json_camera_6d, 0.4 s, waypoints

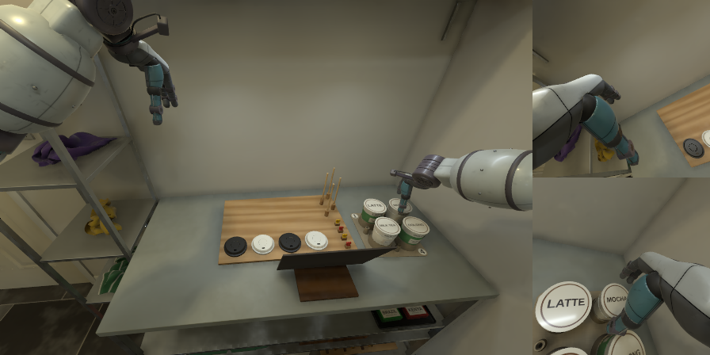R 576 95 893, 3 81 58, 51 -51 69, 103, tips 21 -3 153, 34 121 154, 9 120 155. L -277 -187 574, 0 81 58, 12 58 -81, 119, tips 22 14 152, 30 -130 154, 6 -130 154. Base. Camera 747, 0 -81 -58
{"right": {"position": [0.576, 0.095, 0.893], "rotation": [-0.862, -0.272, 0.427, 0.505, -0.515, 0.693], "gripper": 0.103, "thumb": [0.021, -0.003, 0.153], "index": [0.034, 0.121, 0.154], "middle": [0.009, 0.120, 0.155]}, "left": {"position": [-0.277, -0.187, 0.574], "rotation": [0.993, -0.066, 0.098, 0.118, 0.580, -0.806], "gripper": 0.119, "thumb": [0.022, 0.014, 0.152], "index": [0.030, -0.130, 0.154], "middle": [0.006, -0.130, 0.154]}, "base": [0.000, 0.000, 0.000]}

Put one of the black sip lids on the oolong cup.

{"right": {"position": [0.496, 0.091, 0.869], "rotation": [-0.872, -0.262, 0.413, 0.488, -0.521, 0.700], "gripper": 0.108, "thumb": [0.021, -0.007, 0.153], "index": [0.034, 0.122, 0.154], "middle": [0.009, 0.122, 0.155]}, "left": {"position": [-0.277, -0.186, 0.574], "rotation": [0.993, -0.067, 0.098, 0.118, 0.579, -0.806], "gripper": 0.119, "thumb": [0.022, 0.014, 0.152], "index": [0.030, -0.130, 0.154], "middle": [0.006, -0.130, 0.154]}, "base": [0.000, 0.000, 0.000]}
